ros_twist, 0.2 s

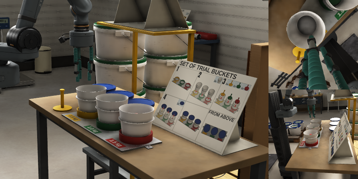R 423 -86 180, 1 -1 -100, -12 -99 1, 45. Base. Camera -443 -1768 606, 54 80 -25, 83 -56 2

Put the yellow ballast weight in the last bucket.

twist: {linear: {x: -0.042, y: 0.227, z: -0.063}, angular: {x: 0.00, y: 0.00, z: 0.00}}
gripper: {position: 0.045}
cmd_vel: {linear: {x: 0.000, y: 0.000}, angular: {z: 0.00}}
